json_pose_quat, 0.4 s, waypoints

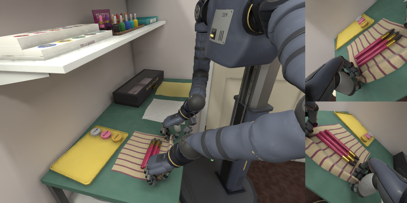R 328 60 475, 0 0 -100, 95 -32 0, 16, tips 15 31 124, 21 62 125, 4 63 125, -13 58 122, -28 60 109. L 420 250 474, 1 -1 -100, -91 42 -1, 15, tips 15 -32 123, 21 -59 125, 4 -65 125, -12 -58 122, -27 -60 109. Base. Camera 476 633 1021, -11 -86 -50, -99 16 -6
{"right": {"position": [0.328, 0.060, 0.475], "rotation": [0.001, 0.813, 0.582, 0.002], "gripper": 0.016, "thumb": [0.015, 0.031, 0.124], "index": [0.021, 0.062, 0.125], "middle": [0.004, 0.063, 0.125], "ring": [-0.013, 0.058, 0.122], "little": [-0.028, 0.060, 0.109]}, "left": {"position": [0.420, 0.250, 0.474], "rotation": [0.000, -0.538, 0.843, -0.004], "gripper": 0.015, "thumb": [0.015, -0.032, 0.123], "index": [0.021, -0.059, 0.125], "middle": [0.004, -0.065, 0.125], "ring": [-0.012, -0.058, 0.122], "little": [-0.027, -0.060, 0.109]}, "base": [0.000, 0.000, 0.000]}

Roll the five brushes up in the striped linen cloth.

{"right": {"position": [0.327, 0.061, 0.472], "rotation": [-0.001, 0.813, 0.583, -0.001], "gripper": 0.031, "thumb": [0.015, 0.026, 0.124], "index": [0.021, 0.071, 0.125], "middle": [0.004, 0.071, 0.125], "ring": [-0.013, 0.068, 0.122], "little": [-0.028, 0.070, 0.109]}, "left": {"position": [0.419, 0.251, 0.471], "rotation": [-0.002, -0.538, 0.843, -0.002], "gripper": 0.017, "thumb": [0.015, -0.030, 0.124], "index": [0.021, -0.060, 0.125], "middle": [0.004, -0.065, 0.124]}}
